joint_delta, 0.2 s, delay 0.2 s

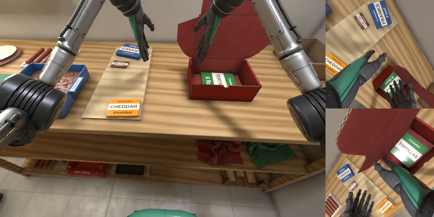R joints 75 18 -36 72 60 -93 122, 655 -41 1063, 18 88 -45, 29 -48 -83, 48, tips 69 88 87, 34 146 93, 5 156 100, -23 148 93, -49 124 82. L joints 75 14 -34 71 57 -93 120, 652 23 1064, 15 -88 -44, -31 -47 83, 49, tips 69 -88 87, 34 -146 93, 5 -157 98, -22 -146 97, -49 -124 82. Torso joints 240. Base. Head 3 43. Camera 138 4 1288, 64 3 -77, 5 -100 -1

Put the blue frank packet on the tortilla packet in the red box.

R500500500499500500499499t500500500i500500501m499501497r499500500l500500500 L501499499499500500500500t499500501i500500500m501500500r500498497l500500500 B501599499
